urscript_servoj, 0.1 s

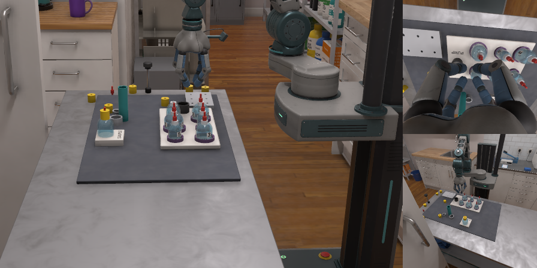R joints 69 -79 5 123 -1 51 -38, 421 -95 146, 0 1 -100, 65 76 1, 26, tips 0 -22 158, 22 0 158, 0 22 158, -22 0 158. Torso joints 590. Camera 539 1809 743, -7 -92 -38, -100 7 2
servoj([1.2019, -1.3796, 0.0945, 2.1537, -0.0222, 0.8884, -0.6660])
rq_move(214)
set_thumb([0.000, -0.022, 0.158])
set_index([0.022, 0.000, 0.158])
set_middle([0.000, 0.022, 0.158])
set_ring([-0.022, 0.000, 0.158])
set_torso([0.590])

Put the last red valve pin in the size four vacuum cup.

servoj([1.2455, -1.3075, 0.2185, 1.9951, -0.0058, 0.9189, -0.7944])
rq_move(203)
set_thumb([0.000, -0.026, 0.158])
set_index([0.026, 0.000, 0.158])
set_middle([0.000, 0.026, 0.158])
set_ring([-0.026, 0.000, 0.158])
set_torso([0.589])
